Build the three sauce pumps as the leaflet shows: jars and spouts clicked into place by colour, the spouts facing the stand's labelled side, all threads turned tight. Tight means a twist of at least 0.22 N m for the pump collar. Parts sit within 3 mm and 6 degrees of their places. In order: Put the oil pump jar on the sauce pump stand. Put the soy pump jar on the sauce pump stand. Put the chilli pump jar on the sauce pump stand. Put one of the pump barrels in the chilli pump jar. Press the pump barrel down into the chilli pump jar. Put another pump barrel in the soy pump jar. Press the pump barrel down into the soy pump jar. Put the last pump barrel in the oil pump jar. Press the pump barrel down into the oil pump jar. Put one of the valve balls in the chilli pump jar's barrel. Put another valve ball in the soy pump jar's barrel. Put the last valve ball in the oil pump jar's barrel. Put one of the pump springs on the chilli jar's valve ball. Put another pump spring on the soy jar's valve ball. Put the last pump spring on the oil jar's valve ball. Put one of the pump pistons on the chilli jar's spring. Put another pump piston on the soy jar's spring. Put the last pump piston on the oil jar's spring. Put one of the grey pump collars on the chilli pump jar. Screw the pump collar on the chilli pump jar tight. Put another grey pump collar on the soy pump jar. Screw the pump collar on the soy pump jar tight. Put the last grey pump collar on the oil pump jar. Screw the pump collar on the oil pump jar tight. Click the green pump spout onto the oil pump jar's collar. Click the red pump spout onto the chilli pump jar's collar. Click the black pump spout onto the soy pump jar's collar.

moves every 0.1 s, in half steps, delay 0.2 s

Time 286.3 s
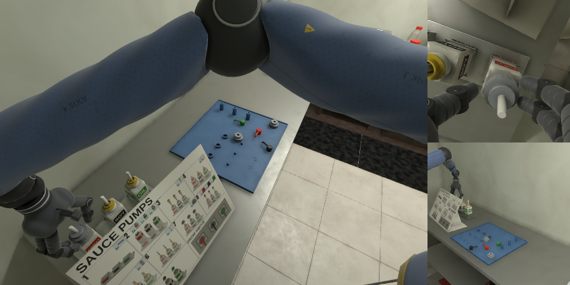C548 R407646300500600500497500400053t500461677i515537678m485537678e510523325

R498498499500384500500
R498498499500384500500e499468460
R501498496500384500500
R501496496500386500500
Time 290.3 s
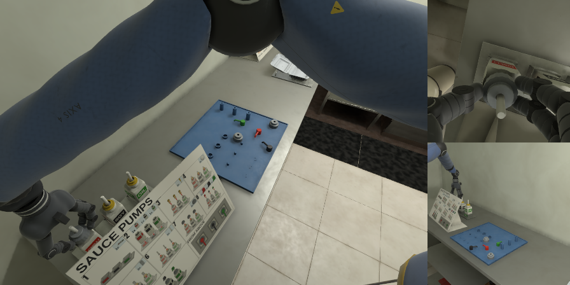C548 R407646298500600499550501587038t500469677i515530678m485529678e510517321

R500496500503616500500
R502496501502616501500
R502496501502612501500
R502496501500610500500
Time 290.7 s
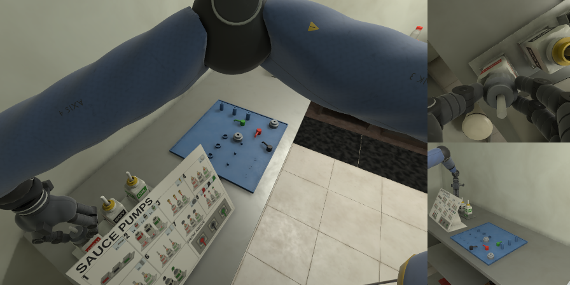C548 R406646299500600500598500521038t500469677i515530678m485529678e510527327

R502496501500610500500
R503496502500612500500
R504496501503610500500e496536499
R504496501503606500500
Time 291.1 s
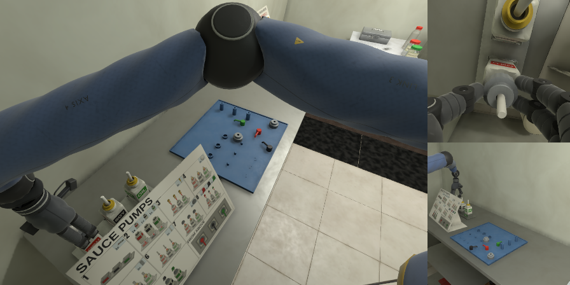C548 R406646299499600499583500444038t500469677i515531678m485530678e510536331

R506496499502604501500
R506494499500604500500
R506494499500606500500
R506494499502606501500
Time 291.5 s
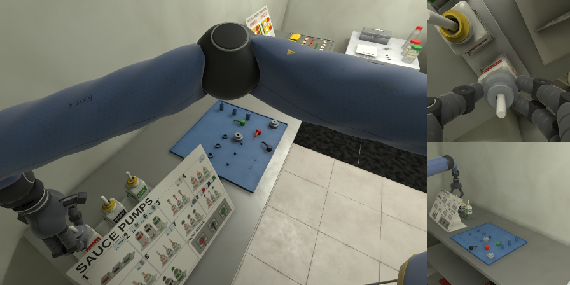C548 R407647300499600500520500402038t500470677i515531678m485530678e509542333

R507494497502604501500
R505494496500602500500e494518488
R505494496501598498500
R503494495503596500500
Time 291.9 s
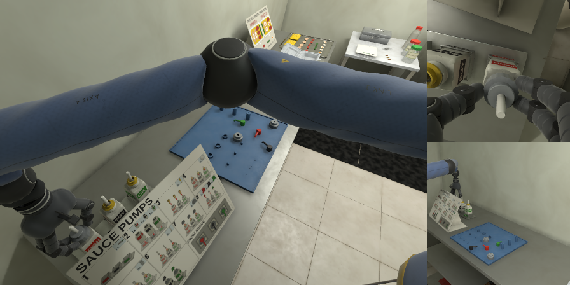C548 R407647300499600500447500415038t500470677i515531678m485530679e510547334

R503496495502598501500
R503494495502600501500
R503494495500600500500
R503496495500598500500e494494484
